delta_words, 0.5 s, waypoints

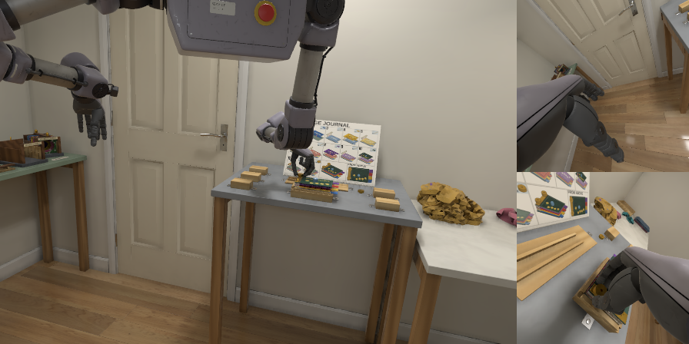R 195 322 1330, 0 100 0, 100 0 -8, 22, tips 14 26 125, 22 63 125, 5 62 125, -12 43 56, -28 40 51. L -474 184 1019, 0 100 0, 26 0 -97, 96, tips 15 12 123, 26 -105 124, 5 -106 125, -16 -106 122, -40 -102 103. Base. Camera 400, 2 24 97, 100 -7 0

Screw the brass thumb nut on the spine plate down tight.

R left 1 down 1 ccw 57 open 6t501500499i500505500m500505500r500498505l500499504 L right 0 B500500500
